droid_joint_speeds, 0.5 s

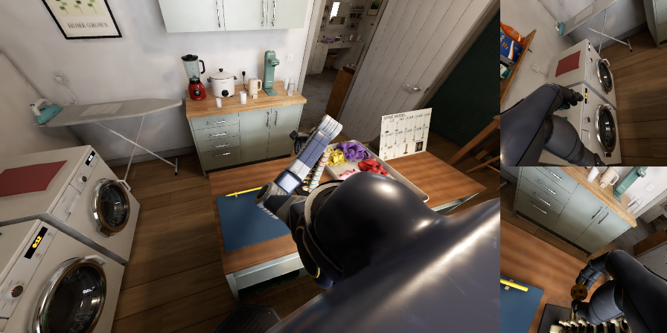R joints 29 49 46 84 -11 -91 -42, 402 -615 1118, 0 0 -100, 83 -56 0, 21, tips 15 28 124, 23 65 125, 6 64 125, -10 42 57, -22 41 51. L joints 66 91 -49 93 77 -97 22, 494 348 1363, 0 0 -100, -100 0 0, 96, tips 15 12 123, 21 -106 124, 4 -106 125, -13 -107 122, -28 -104 102. Torso joints 761. Base. Head -40 45. Camera 94 -53 1627, 54 -46 -70, -64 -76 0

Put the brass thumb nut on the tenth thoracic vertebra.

[0.42, 0.34, -0.13, -0.37, 0.22, -0.43, -0.65, 0.93, 0.000, 0.000, 0.000, 0.000, 0.000, 0.000, 0.000, 0.000, 0.000, 0.000, 0.000, 0.000, 0.000, 0.000, 0.000, 0.00, 0.00, 0.00, 0.00, 0.00, 0.00, 0.00, 0.00, 0.000, 0.000, 0.000, 0.000, 0.000, 0.000, 0.000, 0.000, 0.000, 0.000, 0.000, 0.000, 0.000, 0.000, 0.000, 0.000, 0.000, 0.000, 0.000, 0.00, 0.00]
